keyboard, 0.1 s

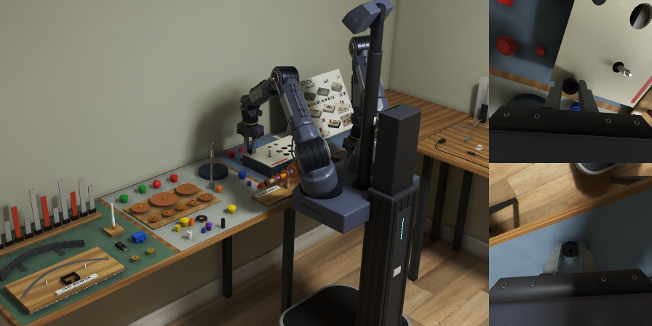R 491 1358 2821, -7 99 13, -89 0 -46, 25. L 32 1285 2779, 1 100 0, 85 0 -53, 26. Base. Camera 1372, 0 44 90, 100 0 0

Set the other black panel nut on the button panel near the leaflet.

R> x8 L> f2 x8
